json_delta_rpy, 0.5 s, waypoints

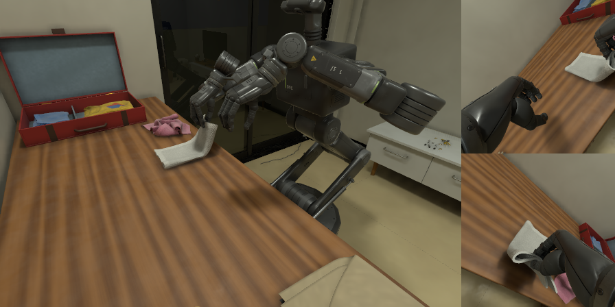R 525 -32 106, 3 0 -100, 100 1 3, 2, tips 16 36 126, 23 52 126, 4 52 126, -12 47 122, -28 49 110. L 543 215 197, 10 -3 -99, -93 35 -11, 34, tips 15 -22 124, 21 -71 126, 4 -71 125, -13 -72 122, -28 -74 109. Base. Camera 892 731 471, -46 -73 -51, -84 54 0

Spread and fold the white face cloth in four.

{"right": {"position": {"x": 6.6, "y": 0.2, "z": -4.8}, "rotation": {"roll": 0.2, "pitch": 0.7, "yaw": 0.0}, "grip": 0.00, "thumb": {"thumb_x": 0.8, "thumb_y": 19.6, "thumb_z": -6.9}, "index": {"index_x": -2.2, "index_y": -11.6, "index_z": -4.0}, "middle": {"middle_x": 0.4, "middle_y": -4.9, "middle_z": -2.3}, "ring": {"ring_x": 0.0, "ring_y": 0.7, "ring_z": 0.0}, "little": {"little_x": 0.0, "little_y": 0.8, "little_z": 0.0}}, "left": {"position": {"x": 7.7, "y": -0.3, "z": -4.7}, "rotation": {"roll": 0.0, "pitch": 0.5, "yaw": 0.0}, "thumb": {"thumb_x": 0.1, "thumb_y": -0.1, "thumb_z": 0.0}, "index": {"index_x": -0.5, "index_y": -0.7, "index_z": -0.3}, "middle": {"middle_x": -0.1, "middle_y": -0.3, "middle_z": 0.4}, "ring": {"ring_x": 0.3, "ring_y": 0.5, "ring_z": -0.2}, "little": {"little_x": 0.3, "little_y": 0.2, "little_z": 0.1}}, "base": {"forward": 94.2, "left": 0.2, "turn_left": 0.3}}
